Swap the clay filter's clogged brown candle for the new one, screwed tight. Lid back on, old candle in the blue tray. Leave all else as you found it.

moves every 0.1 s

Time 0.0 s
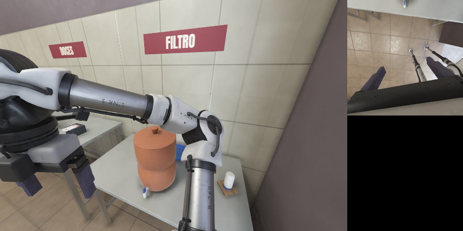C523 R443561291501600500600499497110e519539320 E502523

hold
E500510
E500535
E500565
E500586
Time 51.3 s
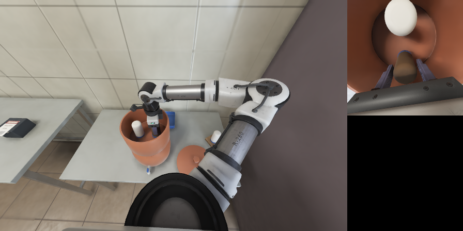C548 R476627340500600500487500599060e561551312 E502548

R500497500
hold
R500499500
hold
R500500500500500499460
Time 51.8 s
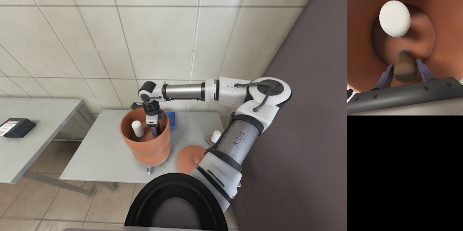C548 R476626340499600500497500600060e561550311 E502548

R500500500500500499460
R500500500500500500460
hold
hold
R500500500500500500460
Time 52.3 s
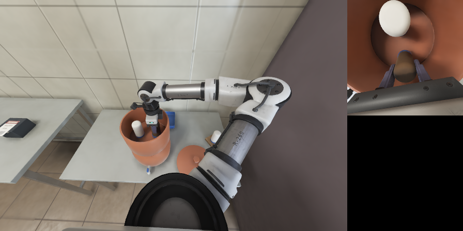C548 R476626340500600500497500600048e560550311 E502548

R500500500500500500490
R500500500500500500490
R500499500500500500490
R500497500
R500496500500488500500
R500496500500467500500e503509501
R500496500500452500500e504514502
R500496500500447500500e503513502
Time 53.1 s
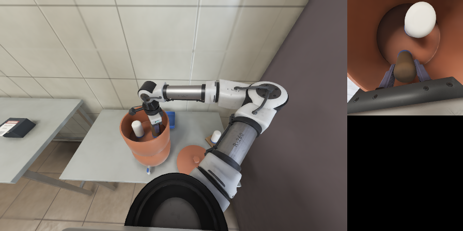C548 R476626340499600500457500590047e561554312 E502548

R500496500500446500500e502511502
R500496500500446499500e501511503
R500496500501446499500
R500496500501446500500
R500496500501447500500
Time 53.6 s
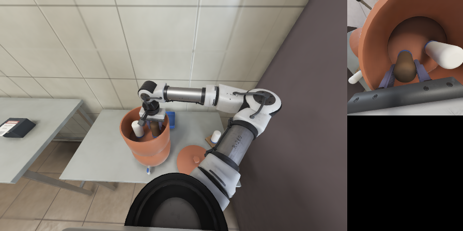C548 R476626340499600499400499502047e562560313 E502548

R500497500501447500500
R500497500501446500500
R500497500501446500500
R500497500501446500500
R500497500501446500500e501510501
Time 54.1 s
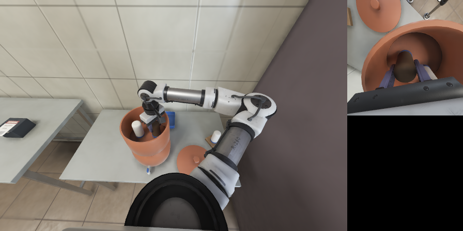C548 R476626340500600499444499417047e562565314 E502548

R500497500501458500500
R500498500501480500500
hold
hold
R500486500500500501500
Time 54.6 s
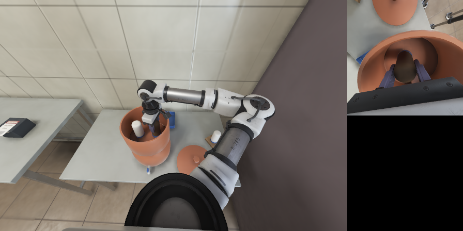C548 R476625340500600499469499405047e562567314 E502548

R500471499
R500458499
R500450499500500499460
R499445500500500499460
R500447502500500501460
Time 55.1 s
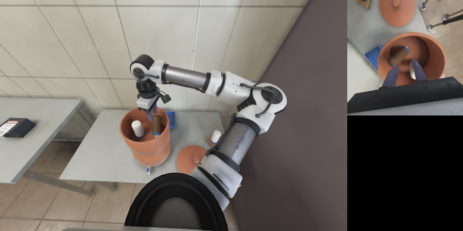C548 R476600341500600500469500405031e561555312 E502548

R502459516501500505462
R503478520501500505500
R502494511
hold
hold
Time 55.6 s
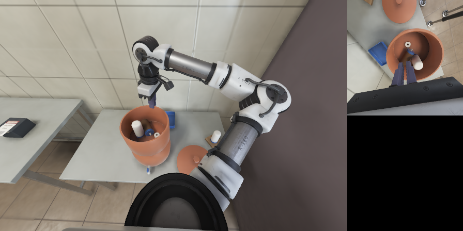C548 R477591346495600501469499405007e561553311 E502548

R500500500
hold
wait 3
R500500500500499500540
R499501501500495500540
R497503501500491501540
